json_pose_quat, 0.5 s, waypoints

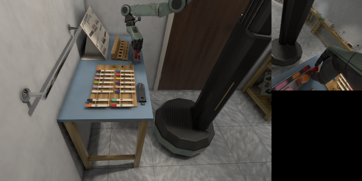R 539 -52 862, 1 1 -100, -66 75 0, 11, tips 20 35 148, 21 78 150, 8 52 90, -13 49 79. Base. Camera 396 947 1415, 9 -71 -69, -98 -18 6
{"arm": {"position": [0.539, -0.052, 0.862], "rotation": [0.007, -0.351, 0.936, 0.002], "gripper": 0.011, "thumb": [0.020, 0.035, 0.148], "index": [0.021, 0.078, 0.150], "middle": [0.008, 0.052, 0.090], "ring": [-0.013, 0.049, 0.079]}, "base": [0.000, 0.000, 0.000]}

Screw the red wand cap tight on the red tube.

{"arm": {"position": [0.538, -0.051, 0.863], "rotation": [0.002, -0.552, 0.834, -0.003], "gripper": 0.012, "thumb": [0.020, 0.034, 0.148], "index": [0.021, 0.077, 0.150], "ring": [-0.013, 0.049, 0.080]}, "base": [0.000, 0.000, 0.001]}
